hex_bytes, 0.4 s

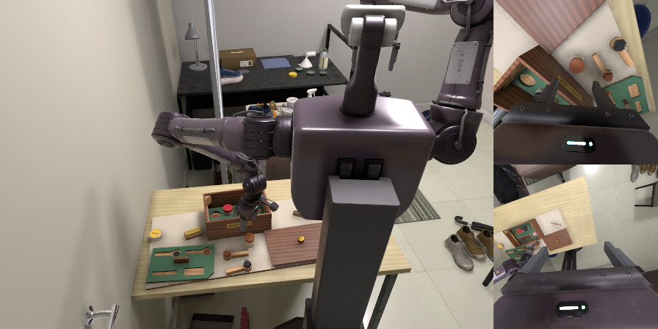R 405 421 1095, 0 100 0, 100 0 -10, 110. L -25 943 899, -13 99 9, -57 0 -82, 66. Base. Camera 1878, -2 60 80, 100 3 0

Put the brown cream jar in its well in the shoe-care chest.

8097FC803800800800000867811A1880A7F2822675800800800
